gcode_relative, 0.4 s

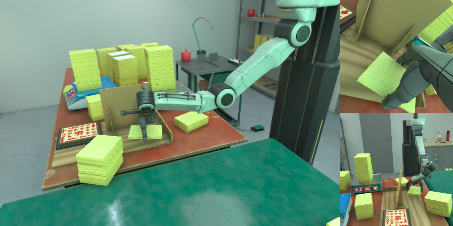R 678 -305 852, -3 -7 -100, -48 -87 7, 106, tips 20 -4 149, 30 122 150, 8 121 150, -14 51 68. Base. Camera 1111 614 1439, -48 -76 -44, -83 55 -4

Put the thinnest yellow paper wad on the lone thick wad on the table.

G91 G1 X-35.3 Y2.4 Z25.7 A-2.0 B-0.3 C9.0 S90.3
M100 (thumb) 0.6 1.1 -0.8
M100 (index) 0.2 -2.3 1.0
M100 (middle) 0.3 -2.2 -0.3
